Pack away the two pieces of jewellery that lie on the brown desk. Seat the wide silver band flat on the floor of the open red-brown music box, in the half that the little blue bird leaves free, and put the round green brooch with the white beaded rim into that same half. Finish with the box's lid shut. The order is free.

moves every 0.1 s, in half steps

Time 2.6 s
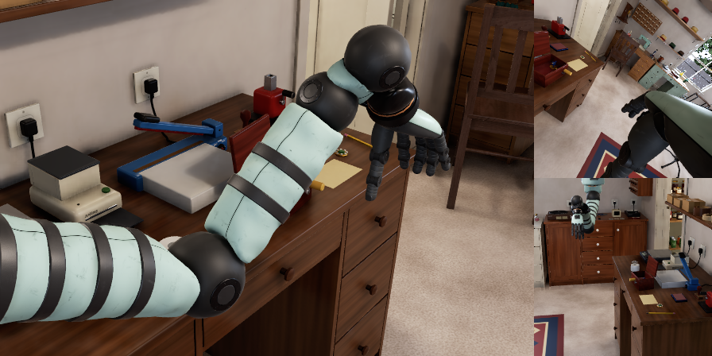C529 R549609453500600500563500578096t515488623i526605624m505606625r484606622l460602603e485614400

hold
Rm500498500
Rm500481499r501490501l500498501
Rm500456485r504458494l505476507
Rm500446462r505437467l511447495
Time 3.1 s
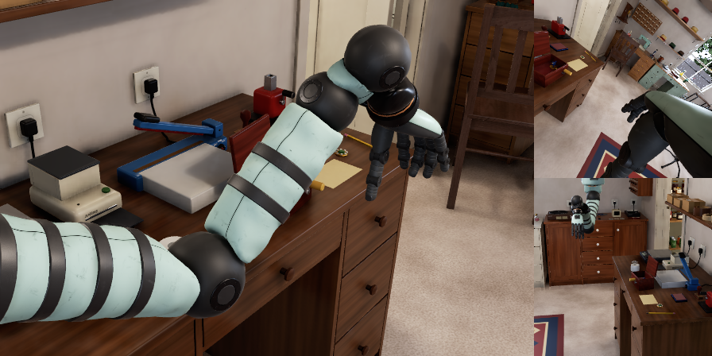C529 R549609453500600500563500578091t515488623i526605624m505582622r486588622l462594607e485614400

Ri500499500m500461457r503451447l512441467
Rm500484470r501480455l507464454
Rm500496488r500498478l501491467
Ri500501500m500499494r500500493l499502486
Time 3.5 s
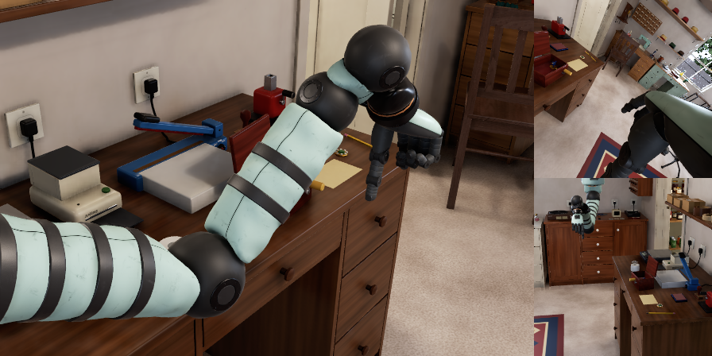C529 R549609453500600500563500578071t515488623i526604625m505544579r489540568l473537566e485614399

Rm500500496r500500498l500501494
B500498503
B500493509
B499486519
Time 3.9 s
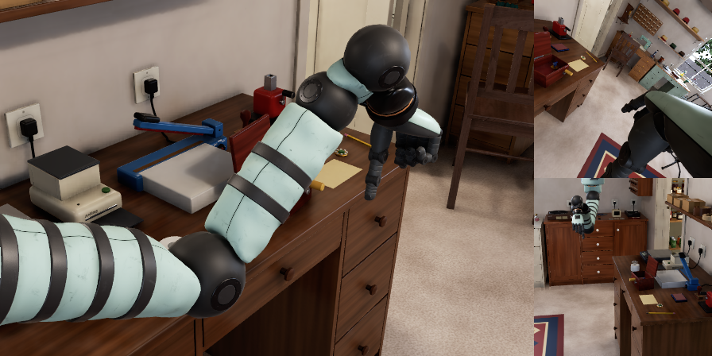C529 R548609453500600500562500579072t515488623i526605625m505544575r489540566l473538560e486614399

B499479529
B499472537
B499466545
B499460553
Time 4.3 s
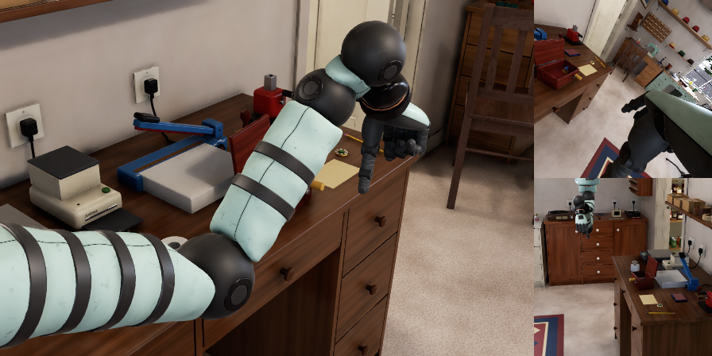C529 R545609459500600500553500585072t515488623i526605625m505544575r489540566l473538560e489614399

B500455560
B500451565
B500448570
B500445574
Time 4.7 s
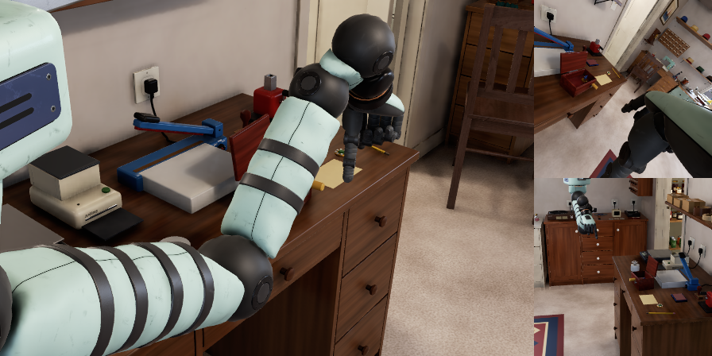C529 R537609469500600500535500594072t515488623i526605625m505544575r489540566l473538560e494614398

B500443577
B500442579
B501442579
B501442578
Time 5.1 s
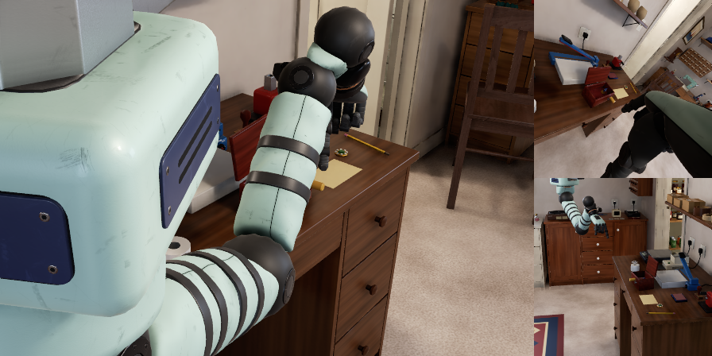C529 R525609478500600500511500599072t515488623i526605625m505544575r489540566l473538560e500614400

B500443576
B500445573
B500449569
B500453564
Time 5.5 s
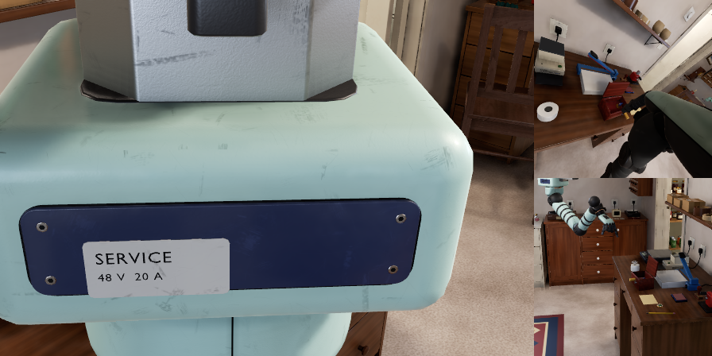C529 R513609485500600500488500599072t515488623i526605625m505544575r489540566l473538560e506614402

B500457557
B499462550
B499468543
B499475535
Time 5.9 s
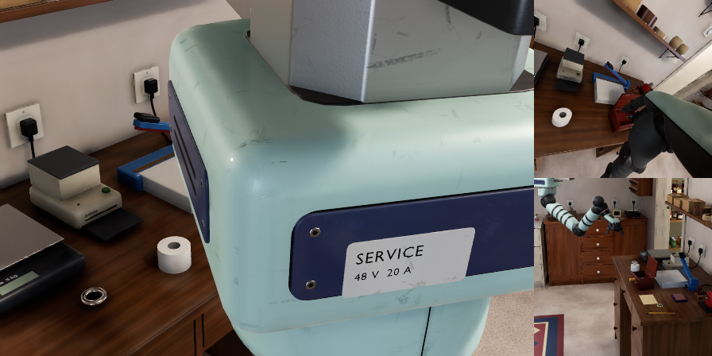C529 R503609487500600500472500596072t515488623i526605625m505544575r489540566l473538560e510614405

B499481526
B499488517
B500495508
hold
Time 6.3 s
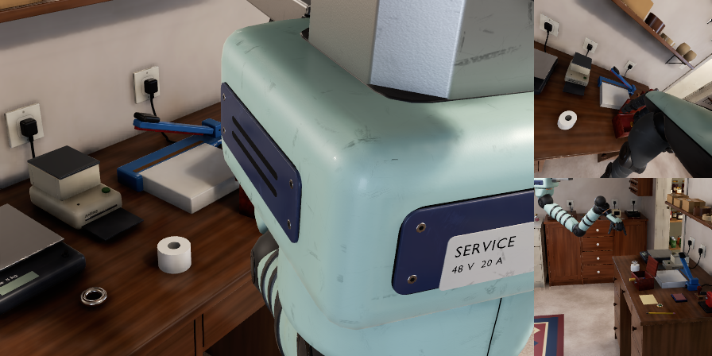C529 R499609487500600500467500594072t515488623i526605625m505544575r489540566l473538560e511614405

hold
hold
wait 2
R499502501
R494506503500500497500
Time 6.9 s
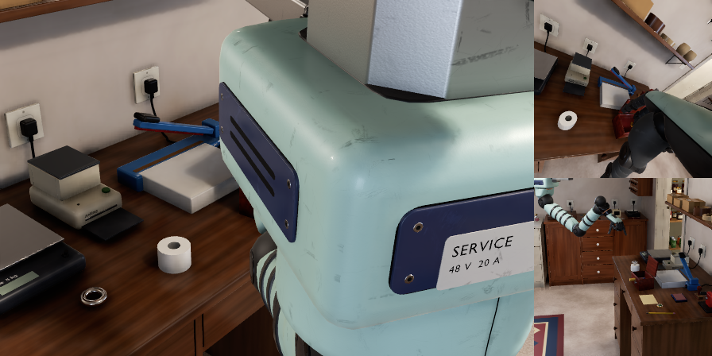C529 R499609488500600500467500594072t515488623i526605625m505544575r489540566l473538560e511614405

R489510506500500494500
R485514511501500493500
R479518514502500491500
R472522513502500491500
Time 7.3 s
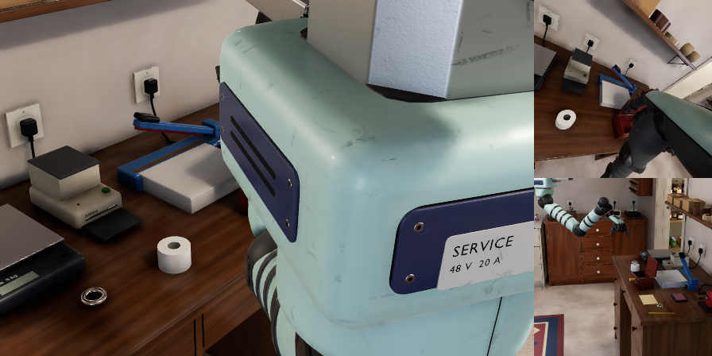C529 R496612490506600501467501594072t515488623i526605625m505544575r489540566l473538560e509615405

R465526514504498490500
R458530516505496491500
R448532515507494493500
R438536512507490493500
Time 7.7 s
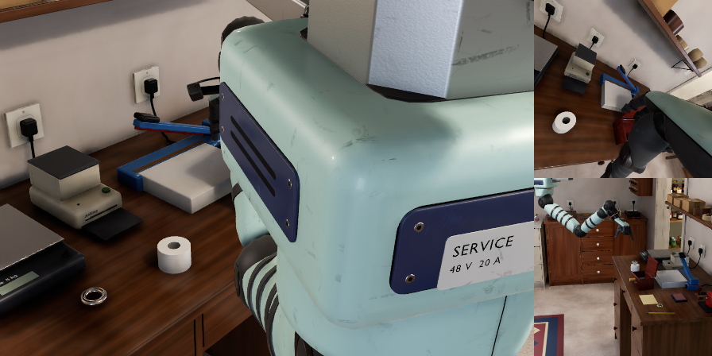C529 R487618493513599504464501593072t515488623i526605625m505544575r489540566l473538560e506617403

R430540509507488495500
R422544503507486498500
R415546493506484500500
R410550486503482503500e481512488
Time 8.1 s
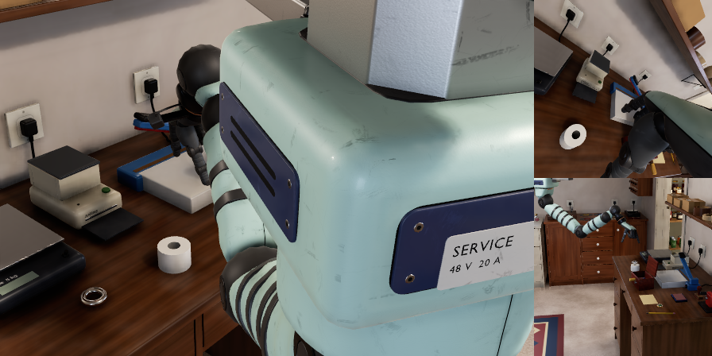C529 R470628494514598510454498589072t515488623i526605625m505544575r489540566l473538560e502620400

R408552479500480506500e484510491
R411554471499480507500
R410554462498480509500
R418552456495480509500
